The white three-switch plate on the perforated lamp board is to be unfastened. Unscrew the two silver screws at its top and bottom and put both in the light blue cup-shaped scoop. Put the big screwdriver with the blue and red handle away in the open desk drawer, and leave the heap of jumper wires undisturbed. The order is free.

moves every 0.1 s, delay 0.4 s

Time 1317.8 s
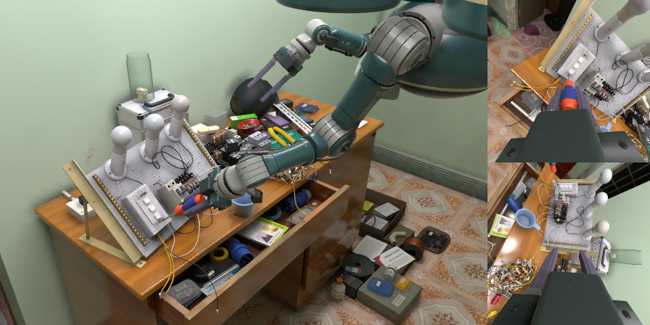C531 R510618552429569486431437535042e604592574 L468658470436566539492443582025e552613478

L501498499
L503496498497504501500
L503496497483517509500
L501497498468531518500
L500499500461539523500
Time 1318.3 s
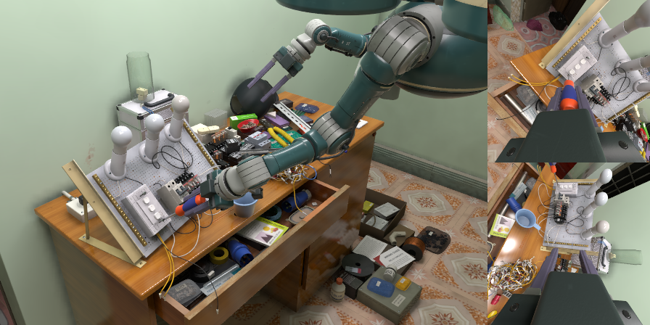C531 R510618552429569485431437535042e604592574 L468658470435565539487440579025e552612479

L499499500460541523500
L500499500460541523500
L500499500459541523500
L500499501460540523500
L500499501459541523500
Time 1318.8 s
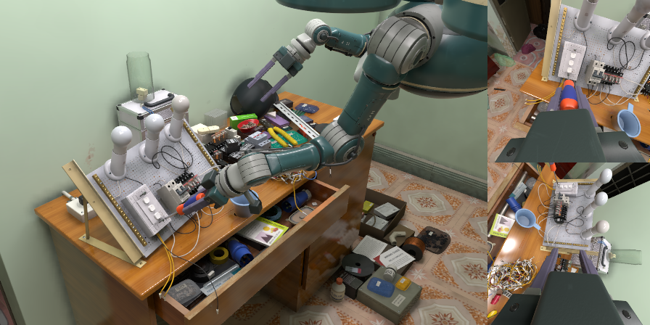C531 R510618552429569486431437535042e604592574 L469657470436567539537482591025e556615473

L501500501460541523500
L501500501460541523500
L501501500460541523500
L501500500459541524500
L501500500460541523500
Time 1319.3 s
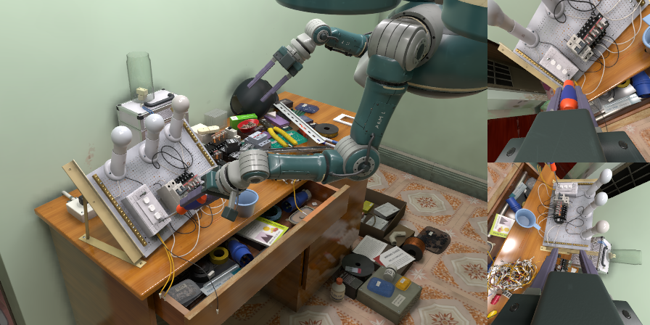C531 R510618552429569485431437535042e604592574 L469656470436568536577557528025e561617459

L501500500460541523500
L500501499459541523500
L501501499459541523500
L500500499460541523500
L500500499460541523500
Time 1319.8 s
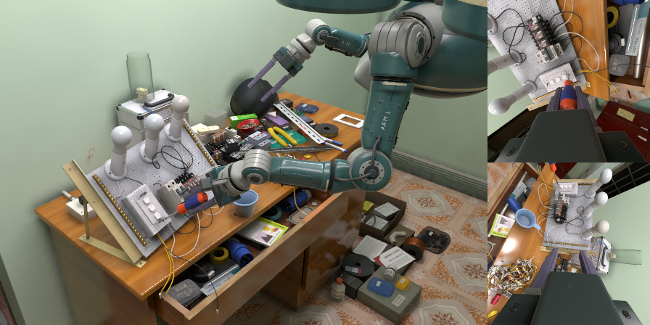C531 R510618552429569485431437535042e604592574 L469657471434566536532568434025e564614443

L500500499460541523500e482473474
L500500499460540522500
L499500498460540522500
L499500499460540522500
L500500499460541523500e488485493
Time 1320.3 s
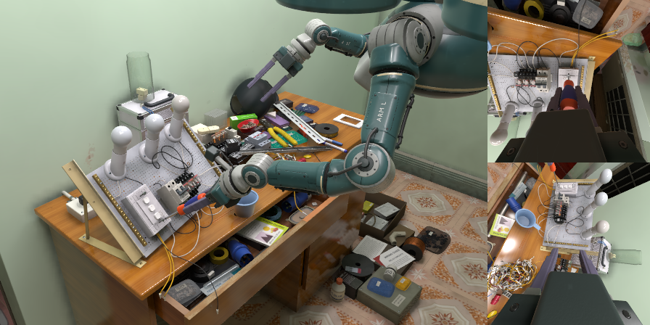C531 R510618552429569485431437535042e604592574 L469657470433564537453501412025e559604428

L500499500460541523500e494492497
L499499499460540523500e495494498
L498499499459540523500e494494498
L499499500459541523500e492494499
L500499500459540522500e495494499
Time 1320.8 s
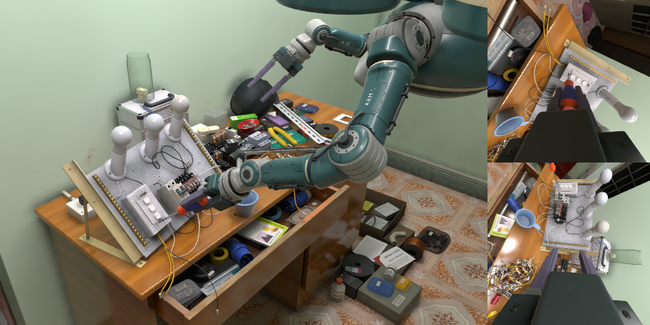C531 R510618552429569485431437535042e604592574 L469657470434564539427433488025e550593420

L499499500459540523500e497495499
L499499501459541523500e496496500
L499499501459541523500e496497500
L499498501459541523500
L500499501459541523500
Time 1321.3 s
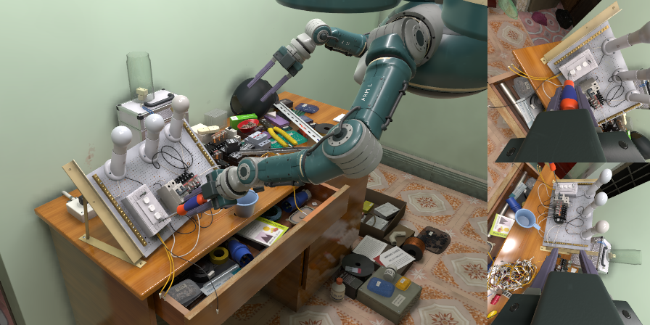C531 R510618552429569486431437535042e604592574 L469657470436566539482437576025e548590420

L500499501462538521500
L499501501476525513500
L498502501490510505500
hold
hold
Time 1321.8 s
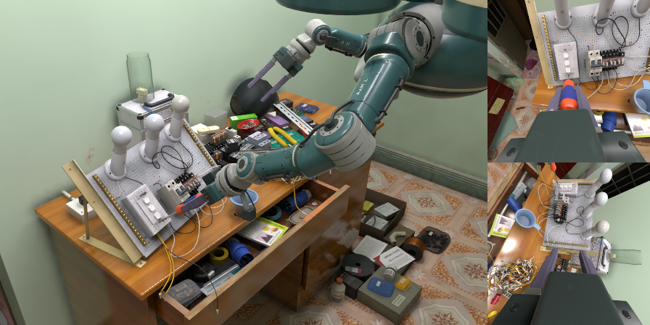C531 R510618552429569486431437535042e604592574 L468656470436567538559511580025e544586419

hold
L499500501
L498501501
L498502501
L498502501
hold
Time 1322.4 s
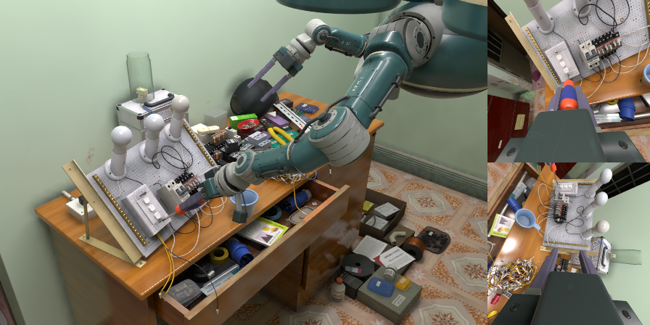C531 R510618552429569486431437535042e604592574 L468657470436568537568527568025e541584420

hold
hold
L499501500516484491500
L499501500532467482500e512515501
L499501500540459478500
L499502500541459478500
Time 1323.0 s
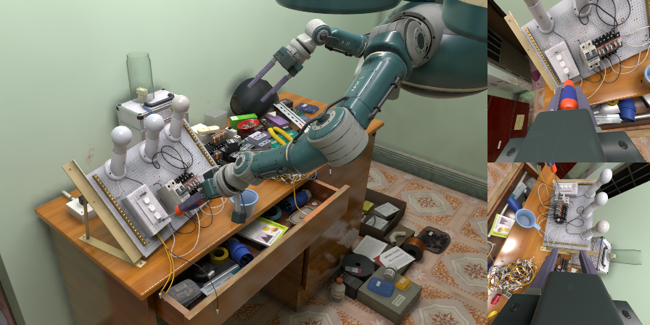C531 R510618552429569485431437535042e604592574 L467657471436568537568527568025e541584421

L499502500542459477500
L499501500542458477500
L499501500541458477500
L500502501541458477500
L500502501541459477500
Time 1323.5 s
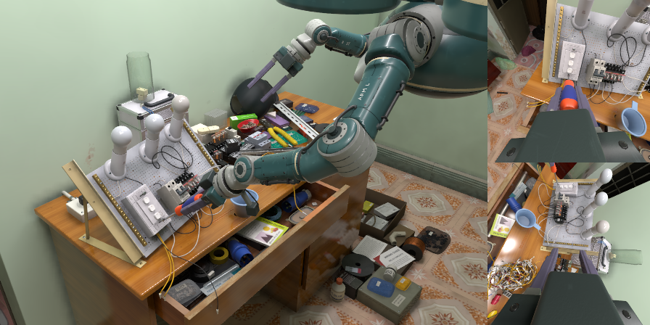C531 R510618552429569485431437535042e604592574 L467658470436567539526471592025e546590421

L500502501542458477500
L500501501542458477500
L500501501541459477500
L500501502541459477500
L500501502541459478500
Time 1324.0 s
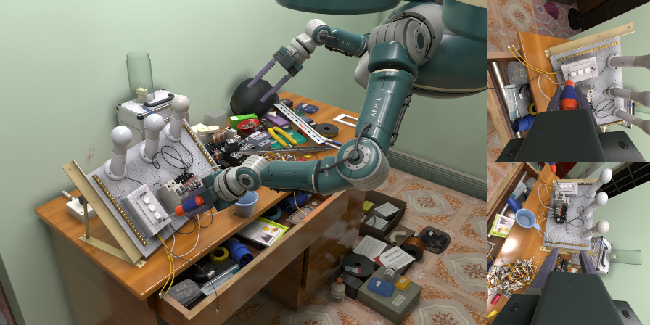C531 R510618552429569486431437535042e604592574 L468658470435565539447424539025e556602427

L500501502541458477500e507516537
L499500502541459477500
L499500502541459477500
L499500501541459478500
L499500501540459478500
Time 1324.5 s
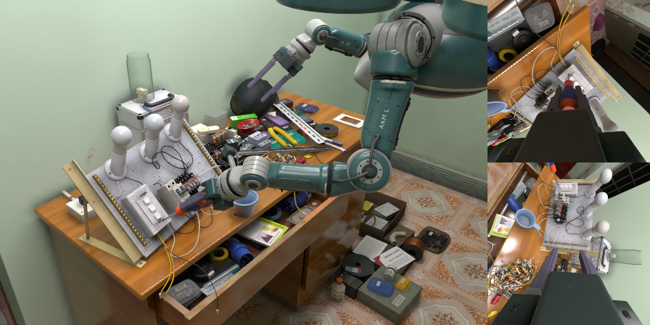C531 R510618552429569486431437535042e604592574 L468658470433564538429461441025e563613441

L498500501540459477500e492501535
L498500501540459477500
L498500501541459478500
L498500500541459478500
L498500500541459477500
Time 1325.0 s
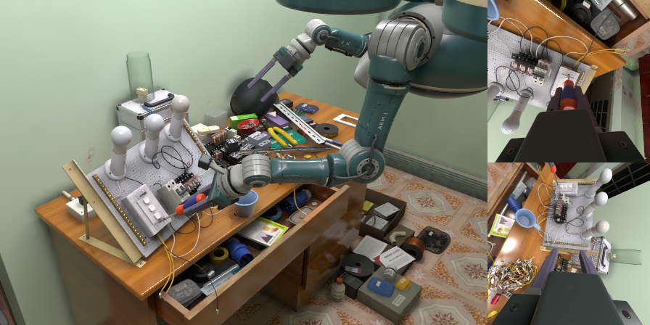C531 R510618552429569486431437535042e604592574 L468658471433565536491541409025e563617458

L498500500541459477500e491496510
L498500500540459477500e497499499
L498501500540459477500e498501494
L498501500541459477500e497500496
L499501499541459477500e498500497
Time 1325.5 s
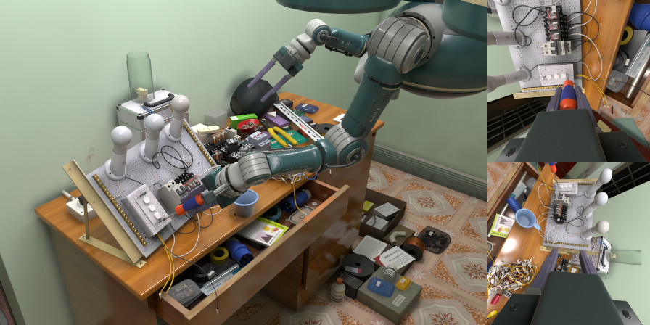C531 R510618552429569486431437535042e604592574 L468658471435567536564574478025e557615473

L499501500541460477500e497499499
L499501500541459476500e497499499
L499501500541459476500
L499501500541459477500
L499501500538462479500
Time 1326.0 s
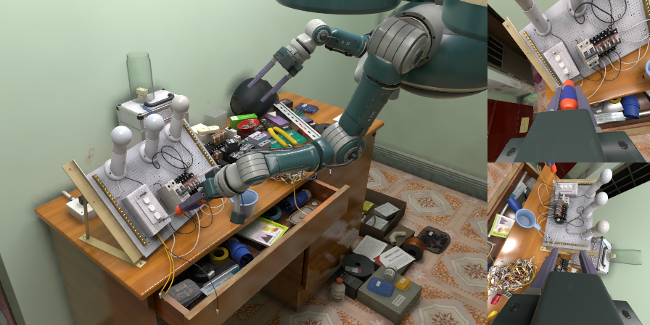C531 R510618552429569485431437535042e604592574 L468657471436567538567524571025e556615472

L499501500525475486500
L499501500
hold
hold
L501498499
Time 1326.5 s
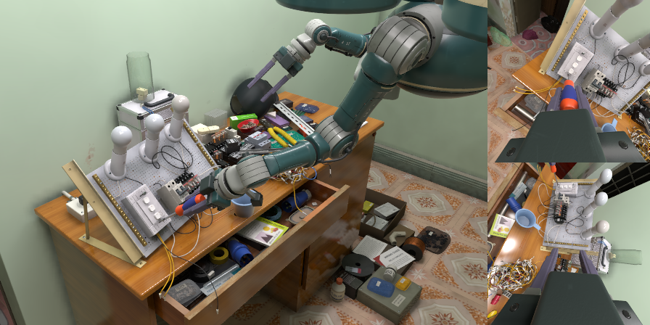C531 R510618552429569486431437535042e604592574 L468658470436566539498448585025e553613477

L503496498497503501500
L503496497484517509500
L501497498469531518500
L500499499460539523500
L500499501459541523500
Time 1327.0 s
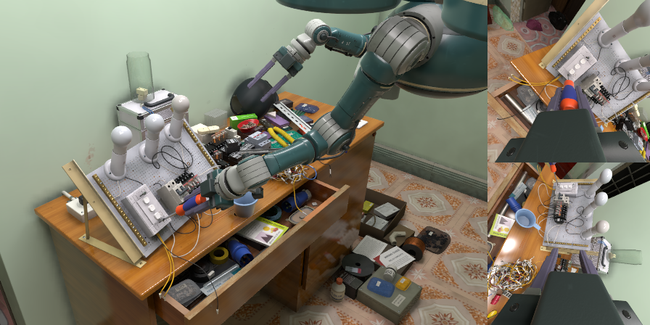C531 R510618552429569486431437535042e604592574 L468657470436566539488441580025e552612479

L500499501459541523500
L500499500459541523500
L500500501460541523500
L500500501460541523500
L501500501460541523500
